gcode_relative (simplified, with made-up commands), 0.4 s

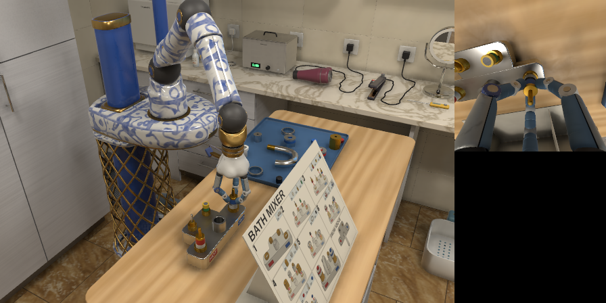R 487 -272 87, -1 0 -100, 67 75 0, 19, tips 0 -17 147, 15 9 146, -16 9 146. Base. Camera 959 -1096 810, -44 74 -52, 86 50 -2

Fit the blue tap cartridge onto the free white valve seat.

G91 G1 X0.3 Y-0.1 Z-6.5 A0.0 B0.0 C0.0 S0.0
